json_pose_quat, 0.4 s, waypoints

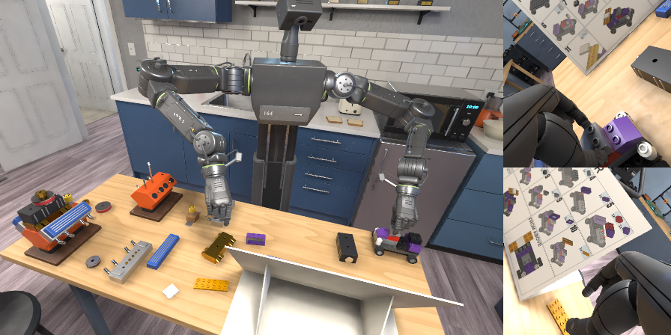R 562 -181 1042, 0 0 -100, 94 34 0, 18, tips 13 18 105, 13 60 105, 6 36 62, -9 34 55, -18 33 50. L 460 358 941, 1 0 -100, -97 25 -1, 15, tips 13 -19 104, 13 -56 105, 5 -38 53, -9 -36 47, -19 -35 43. Base. Camera 1072 -106 1508, -86 -1 -51, -4 100 4
{"right": {"position": [0.562, -0.181, 1.042], "rotation": [0.001, -0.573, -0.819, 0.000], "gripper": 0.018, "thumb": [0.013, 0.018, 0.105], "index": [0.013, 0.060, 0.105], "middle": [0.006, 0.036, 0.062], "ring": [-0.009, 0.034, 0.055], "little": [-0.018, 0.033, 0.050]}, "left": {"position": [0.460, 0.358, 0.941], "rotation": [0.001, -0.612, 0.791, -0.002], "gripper": 0.015, "thumb": [0.013, -0.019, 0.104], "index": [0.013, -0.056, 0.105], "middle": [0.005, -0.038, 0.053], "ring": [-0.009, -0.036, 0.047], "little": [-0.019, -0.035, 0.043]}, "base": [0.000, 0.000, 0.000]}

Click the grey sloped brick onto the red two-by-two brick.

{"right": {"position": [0.563, -0.181, 1.042], "rotation": [0.002, -0.573, -0.819, 0.000], "ring": [-0.009, 0.034, 0.056], "little": [-0.017, 0.033, 0.049]}, "left": {"position": [0.461, 0.357, 0.927], "rotation": [0.001, -0.612, 0.791, -0.003], "gripper": 0.000, "thumb": [0.019, -0.063, 0.081], "index": [0.021, -0.015, 0.080], "middle": [0.005, -0.037, 0.053], "little": [-0.018, -0.035, 0.043]}}
